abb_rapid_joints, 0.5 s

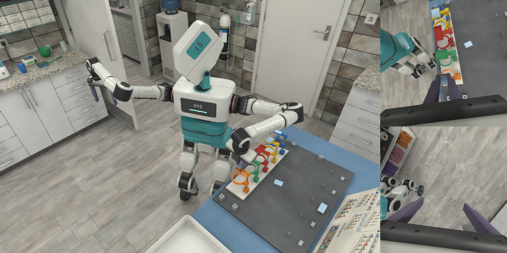R joints 117 16 67 97 62 100 59, 171 -604 234, 0 0 -100, 0 -100 0, 128. L joints 127 50 -116 95 -54 108 17, 378 292 189, -34 2 -94, 41 90 -13, 21. Torso joints 326. Base. Camera 1176 380 1079, -71 -30 -64, -35 93 -5
T_ROB_R: MoveAbsJ [117.3,15.8,67.2,97.4,61.7,99.9,59.0], vmax, fine, tool0;
T_ROB_R: g_MoveTo 128.0;
T_ROB_L: MoveAbsJ [127.4,50.0,-115.8,95.2,-54.2,107.6,16.9], vmax, fine, tool0;
T_ROB_L: g_MoveTo 20.8;
Set_torso [326.4];
Set_base [0.0,0.0,0.0];

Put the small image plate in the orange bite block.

T_ROB_L: MoveAbsJ [126.9,50.3,-116.0,95.6,-54.6,106.8,17.3], vmax, fine, tool0;
T_ROB_L: g_MoveTo 0.0;
